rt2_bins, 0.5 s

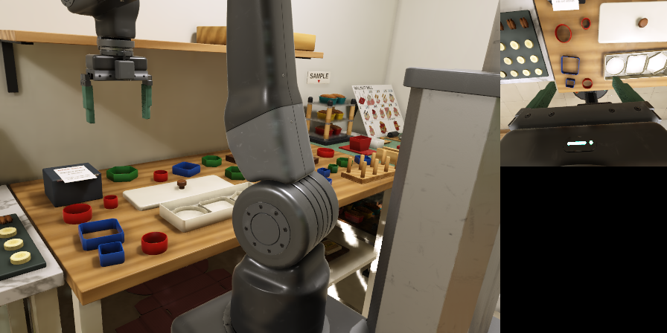R 506 47 1123, 0 0 -100, 0 -100 0, 110. Base. Camera -252 371 1270, 70 -65 -30, -67 -74 6

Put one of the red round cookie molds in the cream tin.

0 128 127 128 128 128 128 0 165 57 128
